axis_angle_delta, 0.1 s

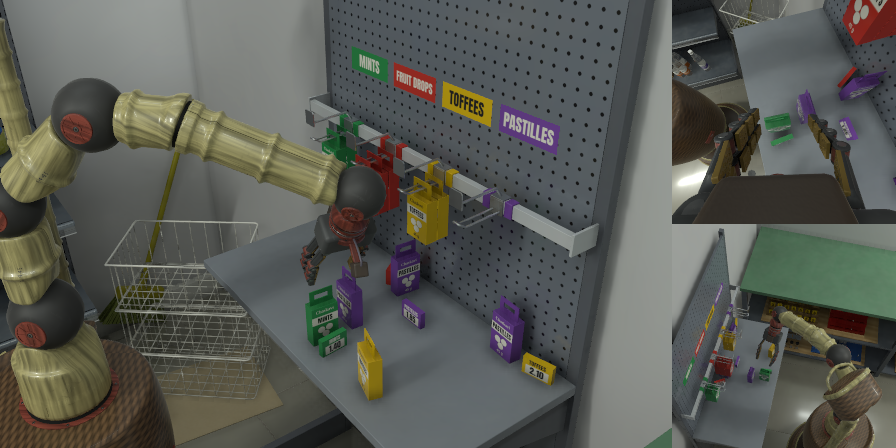R 536 107 188, -20 53 -83, 93 36 0, 73. Base. Camera 604 -994 924, -4 86 -51, 100 3 -4

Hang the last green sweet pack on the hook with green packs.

position: 0.2 -1.9 -3.0; rotation: 0.05 0.06 1.00 7.0
base: 0.0 0.0 0.0
